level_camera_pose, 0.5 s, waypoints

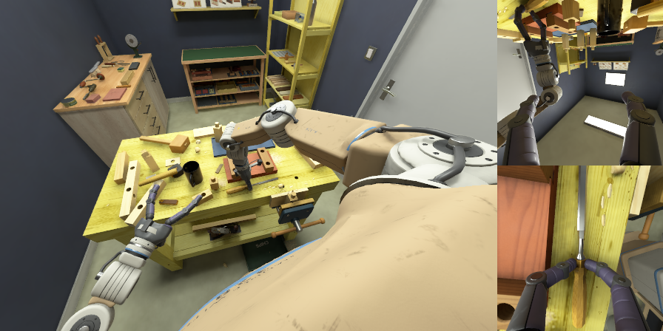R 1 654 460, 18 98 3, 34 -3 -94, 10, tips 0 -13 145, 0 13 146. L -223 442 279, 26 0 97, -97 0 26, 126, tips 0 74 146, 0 -74 147. Base. Head -40 48. Camera 1573, 0 74 67, 100 0 0
R500664365518598503534497406010t500500500i500500500 L444611320526500597403500526126t500500500i500500500 B500500500 E500500

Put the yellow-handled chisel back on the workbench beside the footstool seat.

R500664365518598503534497406027t500489500i500510501 Li500499499
